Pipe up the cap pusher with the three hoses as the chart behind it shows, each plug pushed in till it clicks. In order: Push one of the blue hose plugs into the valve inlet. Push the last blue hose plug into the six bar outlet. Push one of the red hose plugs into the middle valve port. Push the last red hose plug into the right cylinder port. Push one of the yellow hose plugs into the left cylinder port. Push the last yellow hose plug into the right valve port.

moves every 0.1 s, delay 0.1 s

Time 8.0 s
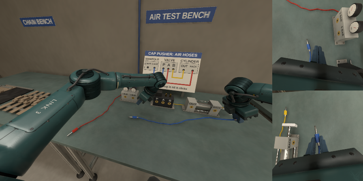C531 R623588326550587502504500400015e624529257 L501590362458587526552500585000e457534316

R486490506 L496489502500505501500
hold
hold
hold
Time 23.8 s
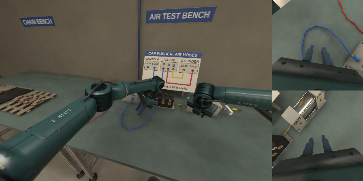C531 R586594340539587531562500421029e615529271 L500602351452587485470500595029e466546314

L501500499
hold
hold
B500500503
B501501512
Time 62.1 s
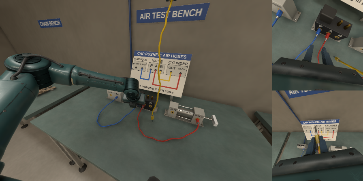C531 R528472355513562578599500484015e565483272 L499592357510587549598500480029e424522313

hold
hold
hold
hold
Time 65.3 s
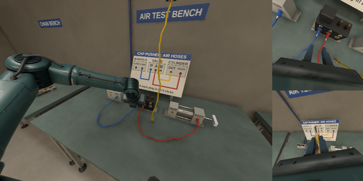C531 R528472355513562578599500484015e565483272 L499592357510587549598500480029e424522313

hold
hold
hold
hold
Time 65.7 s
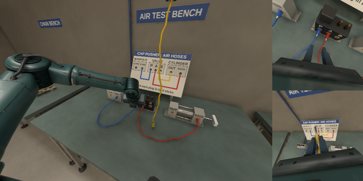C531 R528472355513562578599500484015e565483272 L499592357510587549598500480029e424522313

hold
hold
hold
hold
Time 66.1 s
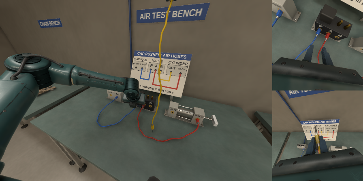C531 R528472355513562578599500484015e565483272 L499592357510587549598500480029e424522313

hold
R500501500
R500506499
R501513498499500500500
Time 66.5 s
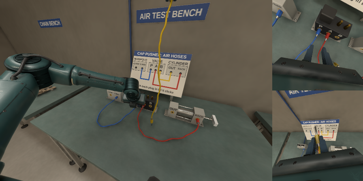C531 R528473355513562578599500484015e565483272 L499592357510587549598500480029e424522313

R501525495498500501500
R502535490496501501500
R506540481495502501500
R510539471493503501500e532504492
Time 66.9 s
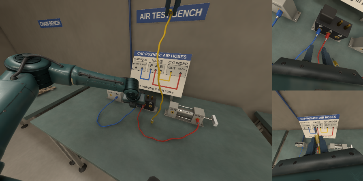C531 R529484352513564575599500483015e573486272 L499592357510587549598500480029e424522313

R512538463492503502500
R513535460492504502500
R515535461492504502500
R518536463493504501500
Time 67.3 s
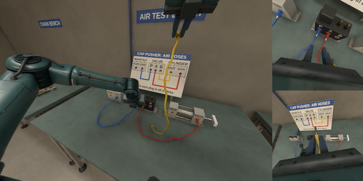C531 R534501336515572568598500478015e587488268 L499592357510587549598500480029e424522313

R522538467493504501500
R525538471494504502500
R528539476494504502500e530516486
R530540478495505501500
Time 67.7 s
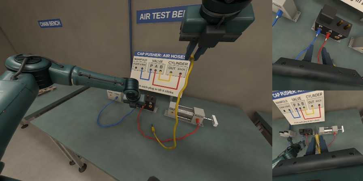C531 R544517323517577561596500473015e600494264 L499592357510587549598500480029e424522313

R532539482495505501500
R534540485496505501500
R535540488496505501500
R535539489497504501500
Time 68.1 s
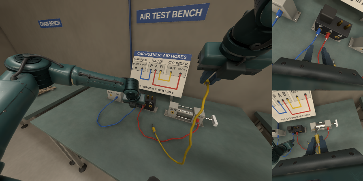C531 R558535315520581555594500466015e613503257 L499592357510587549598500480029e424522313

R536539491497504501500
R536539491498505500500e523528476 L501501499
R537540491498505500500e520528474 L505502497500498500500
R536540491497505501500e519530473 L511503493500496500500
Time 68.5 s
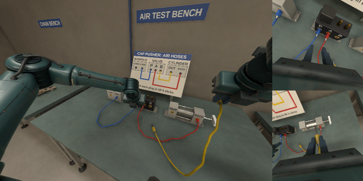C531 R573551311522583550592500460015e624515248 L499592356510587549598500480029e424522313

R537539491497505501500e517530471 L522505486500492500500
R537539491498504501500 L532508480500488500500
R534536491498504501500 L539510475500485500500
R529532492498504500500 L542511473501484500500
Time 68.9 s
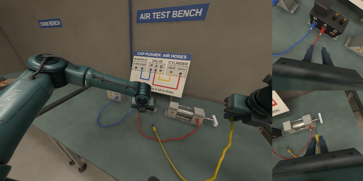C531 R588568308523586546589500454015e631528236 L510595350503587549600500494029e435523315

R521523494498503500500 L540511474501485500500e557507498
R513514496 L536509477500486500500
R506506498 L525506484500490500500
L515504490500494500500
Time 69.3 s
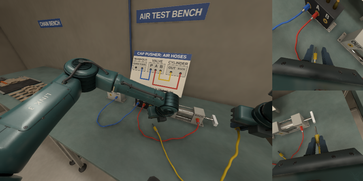C531 R596577306524587543587500451015e633536227 L526599339492587549599500516029e458526315

L507502496
L503501498
L501500500500500500500
hold
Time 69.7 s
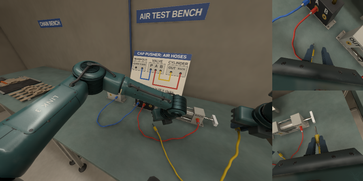C531 R596577305525587543587500451015e633536227 L529599337490587549598500519029e463527314

hold
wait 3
L498505497500499500500
L497512493500498500500
L494522489501497500500
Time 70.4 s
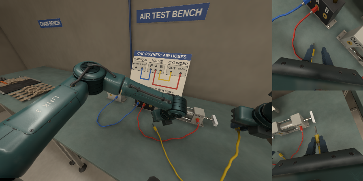C531 R596577305524587543587500451015e633536227 L529601336490587548598500521029e464528314

L493528486501496500500
L495528489e506511500
L498523494
L499516498
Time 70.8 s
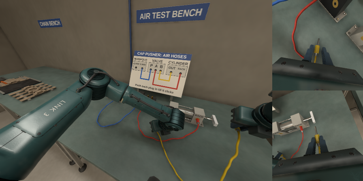C531 R596577305525587543587500451015e633536227 L527612332488586549597500524029e465533314

L499510500
L500505500
hold
hold
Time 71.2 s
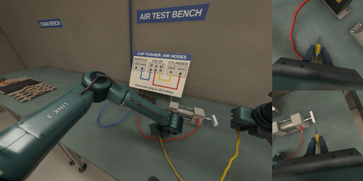C531 R596577306525587543587500451015e633536227 L527615332488586549597500525029e466535314

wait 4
L501502499
L501501499499500500472
hold
hold
L499501499
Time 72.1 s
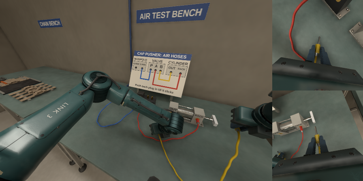C531 R596577305524587543587500451015e633536227 L527615331488586549597500525016e466535314

hold
hold
R499500501 L499500500
R495502503 L499495500
R490505506 L500487500500501500500
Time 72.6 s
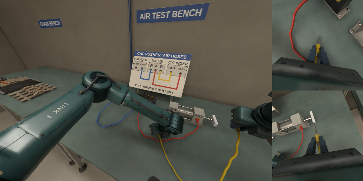C531 R596577306524587543587500451015e633536227 L527615331488586549597500525015e466535314

R481509511500499500500 L500474501500503500500
R474513516501498500500 L498466504501506500500
R467516519501497500500e489487541 L495469510502511500500
R463517522500497500500 L492478514502515501500
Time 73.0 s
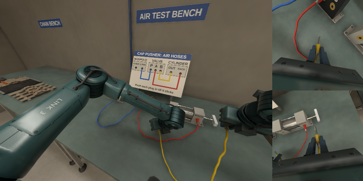C531 R589581310524587544588500452015e632533237 L526606332490586550598500520015e463530314

R461518523500497500500 L490487517502517501500e474486502
R460519522500497501500 L489493517503518500500e472490502
R461520522500497501500 L489496517503518499500e470494502
R463520522501497501500 L490497517503518499500
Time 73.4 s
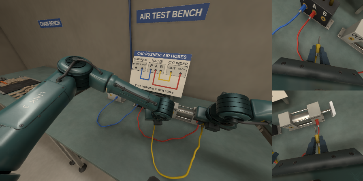C531 R573588319523587544589500455015e624529257 L522599339502584554600500495015e452524315

R468521522 L491499518503518499500
R475522521500498500500 L492502519502517499500
R484522519500498500500 L497510520502514499500
R492522517 L502517520501510500500
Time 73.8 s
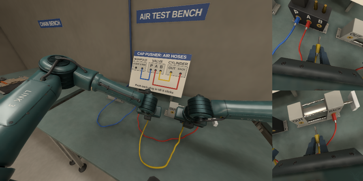C531 R560598329521587545591500458015e613531274 L518598346518581555595500469015e439524316

R498517513 L505517515501506500500
R501512508500499500500 L504513509
R502506504 L502507504
L501502502
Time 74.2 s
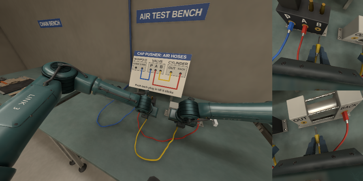C531 R558605334520587546591500459015e610535278 L519605353524581554592500460015e438529317

hold
hold
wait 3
R495500504 L499499503e500495499
R489499508 L497498507
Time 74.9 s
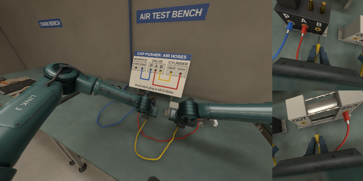C531 R558606335520587546591500460015e610536278 L520606354524580554592500460015e439530317

R483498513 L497497511
R481498516 L498498513
R489499515 L501499512
R499500513 L503500510
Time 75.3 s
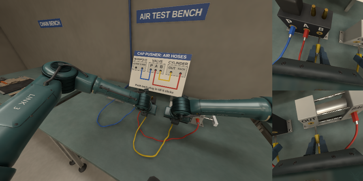C531 R552605340521587546591500459015e604536283 L519604358524580554592500460015e439529317

R504500510 L504500507
R504500508 L503499506
R503500505 L503500505
hold
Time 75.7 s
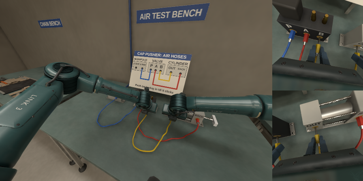C531 R552605345520587546591500460015e603536284 L520604361523580555592500460015e440529317

hold
R500500500
R500500501 L501501500
R502500505 L502500504
R505500509 L504500509500501500500
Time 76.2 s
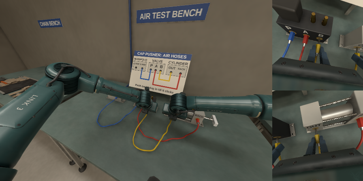C531 R553605345520587546591500460015e603536284 L520604362523580555592500461015e440530317

R506500512e500498500 L506501513
R508501515502500500500e498497501 L508501516502500499500
R507501515e497499502 L508500516
R508501517 L508500518
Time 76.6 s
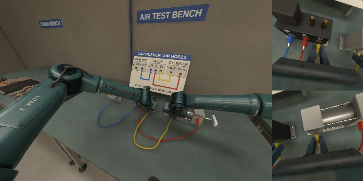C531 R554605349520587545592500460015e603535285 L521605365523581555592501461015e442531318

R508501517 L508500518
hold
hold
hold
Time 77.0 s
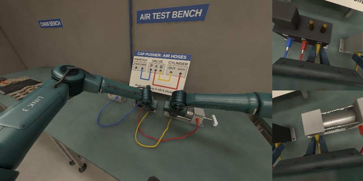C531 R555605351520587545592500460015e602536285 L522605367523581555592501460015e444532318

R503500505501500499500 L503499505501501499500
R502500502 L502499502
R501500500501500500500 L501499500500500499500
R500500498 L500499498
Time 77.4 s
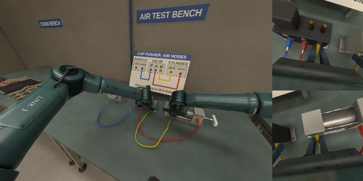C531 R555605350520587545592500460015e602535285 L522605367523580555592500460015e443531317

L500499497
R500500498
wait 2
R500500498500500500514 L500499497500501500514
hold
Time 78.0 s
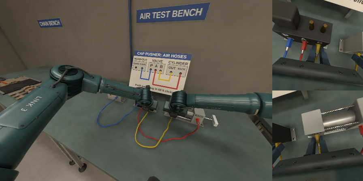C531 R555605350520586546592501460015e603535284 L522605366524580555592500461015e442531317

hold
hold
R499497499 L498498500e501493499
R499492496 L497492497e499492499
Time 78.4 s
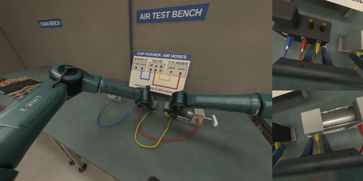C531 R555605350519586546592501460029e603535284 L522604366524580555592500460029e442531317

R498483492 L496483493e493489498
R497473487 L492473489e488482496
R496465481499500500508 L487465485500499500508
R497462474 L482463481
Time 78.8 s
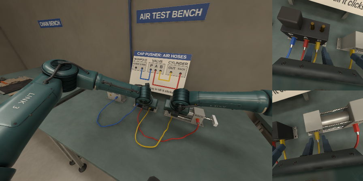C531 R554598346520586546592501460029e604532282 L520598363524580555591500460029e439526316

R500463468500500500522 L476464479500500500523
R504466462 L469467477
R506469460500501500520 L466470477499500501520e463479483
R506473462 L468473479e466482482
